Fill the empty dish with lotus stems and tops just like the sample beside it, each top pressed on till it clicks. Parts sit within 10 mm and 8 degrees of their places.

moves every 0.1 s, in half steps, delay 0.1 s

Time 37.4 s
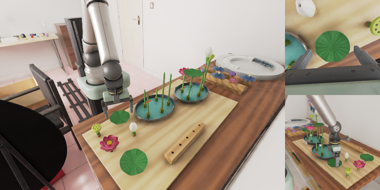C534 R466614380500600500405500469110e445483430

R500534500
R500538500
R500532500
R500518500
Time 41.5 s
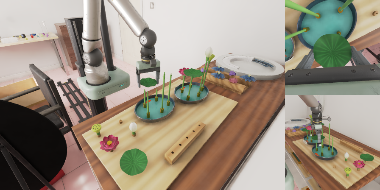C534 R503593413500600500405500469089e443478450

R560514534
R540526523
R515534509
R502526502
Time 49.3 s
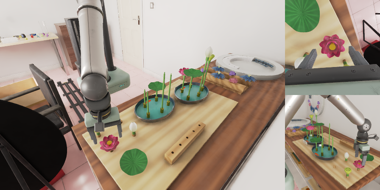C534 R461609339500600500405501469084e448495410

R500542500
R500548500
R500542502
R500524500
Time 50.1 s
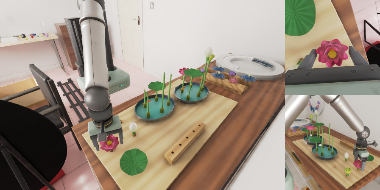C534 R461620340500600500405501469084e450500405

hold
R500500500500500500500
R500500500
hold
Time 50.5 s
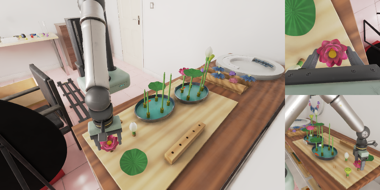C534 R461620340500600500405500469069e450500405

hold
hold
hold
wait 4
R500476500
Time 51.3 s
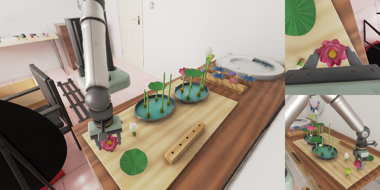C534 R461620340500600500405500469066e450500405

R502454506
R505444536
R511450569
R516454587
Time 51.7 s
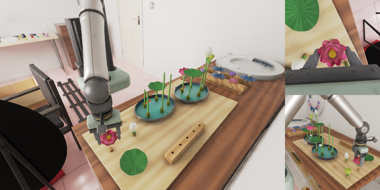C534 R462610345500600500405500469066e448492415

R517462593
R523464594
R532464592
R540464589
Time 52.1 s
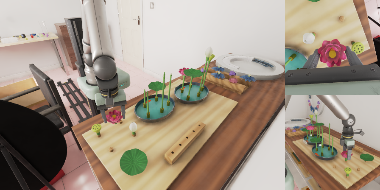C534 R466603363500600500405500469066e445484428

R546464585
R555464580
R563464575
R569466569
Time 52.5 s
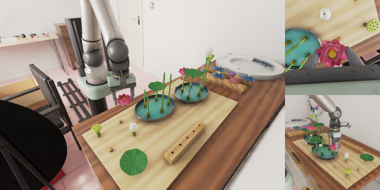C534 R477594384500600500405500469066e438478444

R570468565
R562470555
R551476542
R528488524
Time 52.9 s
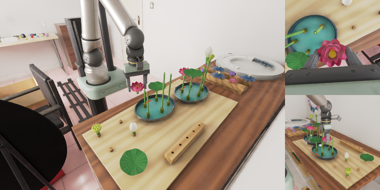C534 R490587396500600500405500469066e438477449

hold
R500500500
hold
R502500502
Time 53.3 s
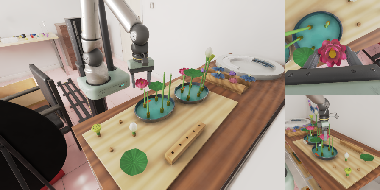C534 R493586399500600500405500469066e438477450

R509502515
R518504529
R518506529
R514510523
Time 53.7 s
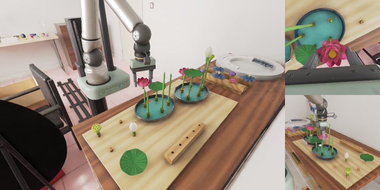C534 R496587404500600500405500469066e438477451

R509512513
R504510504
R500508500
R498508500
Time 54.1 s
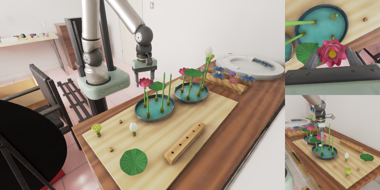C534 R497589406500600500405500469066e439477450

R500506500
R500506500
R500508500
R500510500
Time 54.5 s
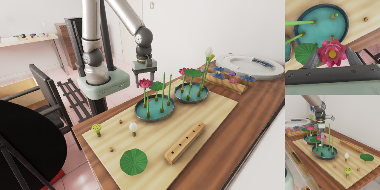C534 R497590406500600500405500469066e440477450

hold
R500502500
hold
hold
R500500500500500500518
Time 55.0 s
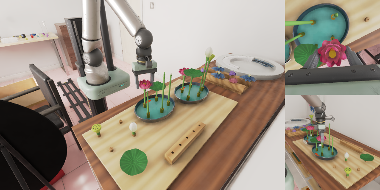C534 R497591406500600500405500469066e441477450

hold
hold
hold
R500492500
R500478500
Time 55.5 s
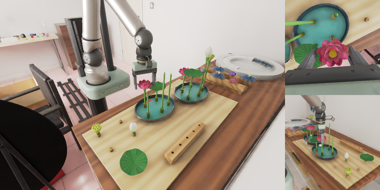C534 R497591406500600500405500469084e441477450

R500464500
R500458500
R500468500
R500484500
